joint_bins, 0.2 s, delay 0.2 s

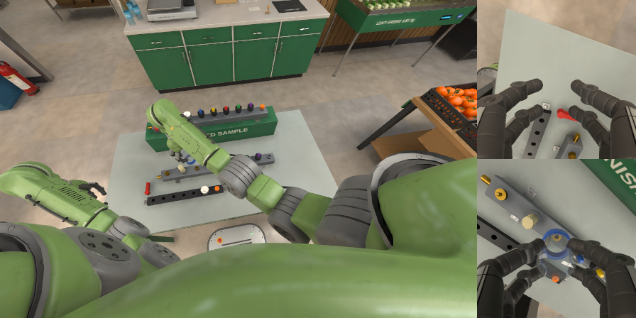R joints -41 22 49 33 131 132 -138, 492 155 1006, 0 -1 -100, 64 -77 1, 26, tips 19 -21 146, 18 21 146, -18 22 146, -18 -22 146. L joints 51 -6 54 65 120 149 -94, 354 528 971, 0 0 -100, 96 29 0, 33, tips 18 24 147, 18 -25 147, -18 -24 147, -18 24 147. Torso joints 804. Base. Head -10 62. Camera 97 -9 1632, 46 -9 -88, -18 -98 0

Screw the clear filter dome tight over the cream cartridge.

123 140 115 124 136 117 125 24 128 128 128 128 128 128 128 128 128 128 128 128 128 128 128 128 128 128 128 67 128 128 128 128 128 128 128 128 128 128 128 128 128 128 128 128 128 128
